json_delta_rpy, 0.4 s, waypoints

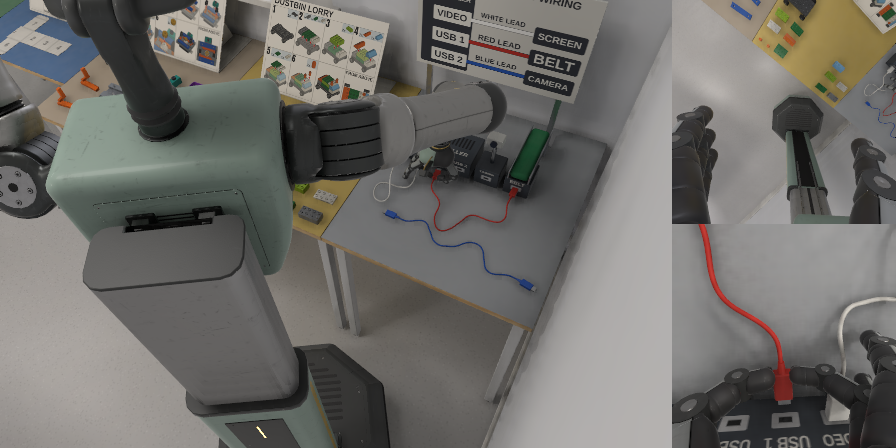R 499 -470 728, 4 2 -100, 51 86 4, 11, tips 0 -17 128, 23 77 145, 0 12 131, -23 77 145. L 532 184 1387, 0 0 -100, 0 -100 0, 126, tips 0 76 145, 23 -74 147, 0 -74 147, -23 -74 147. Base. Camera -489 -248 1938, 58 4 -81, -6 -99 -10

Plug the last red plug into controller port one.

{"right": {"position": {"x": 12.0, "y": -6.7, "z": 2.3}, "rotation": {"roll": -0.6, "pitch": -1.7, "yaw": -1.3}, "grip": 0.00, "thumb": {"thumb_x": 0.0, "thumb_y": 14.4, "thumb_z": -8.4}, "index": {"index_x": 0.0, "index_y": 0.5, "index_z": -0.1}, "middle": {"middle_x": 0.0, "middle_y": -23.5, "middle_z": -16.6}, "ring": {"ring_x": 0.0, "ring_y": 0.1, "ring_z": -0.1}}, "left": {"position": {"x": -0.1, "y": 0.2, "z": -0.1}, "rotation": {"roll": -0.1, "pitch": -0.1, "yaw": 0.0}}, "base": {"forward": 0.1, "left": -0.1, "turn_left": 0.0}}
